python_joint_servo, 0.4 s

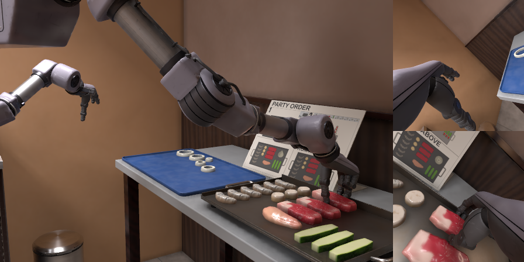R joints 9 40 59 30 -39 18, 455 -668 905, 0 0 -100, 85 -53 0, 41, tips 15 19 124, 23 75 125, 5 75 125, -12 43 56, -28 40 50. L joints -3 2 125 157 62 -166, 513 237 1088, 39 28 -88, -86 -23 -45, 96, tips 15 12 123, 26 -105 124, 5 -106 125, -16 -106 122, -40 -102 103. Torso joints 622. Base. Camera -604 -781 1261, 88 44 -17, 45 -89 0
right.servo_j([0.154, 0.706, 1.024, 0.532, -0.681, 0.318])
right.gripper.move(0.041)
right.move_thumb(0.015, 0.019, 0.124)
right.move_index(0.023, 0.075, 0.125)
right.move_middle(0.005, 0.075, 0.125)
right.move_ring(-0.012, 0.043, 0.056)
right.move_little(-0.028, 0.040, 0.050)
left.servo_j([-0.053, 0.032, 2.182, 2.737, 1.081, -2.896])
left.gripper.move(0.096)
left.move_thumb(0.015, 0.012, 0.123)
left.move_index(0.026, -0.105, 0.124)
left.move_middle(0.005, -0.106, 0.125)
left.move_ring(-0.016, -0.106, 0.122)
left.move_little(-0.040, -0.102, 0.103)
torso.move(0.622)
base.move(0.000, 0.000, 0.000)

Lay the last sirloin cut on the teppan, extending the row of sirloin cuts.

right.servo_j([0.163, 0.690, 0.993, 0.528, -0.659, 0.302])
right.gripper.move(0.026)
right.move_thumb(0.017, 0.029, 0.123)
right.move_index(0.023, 0.071, 0.125)
right.move_middle(0.005, 0.070, 0.124)
right.move_ring(-0.012, 0.042, 0.056)
right.move_little(-0.027, 0.039, 0.051)
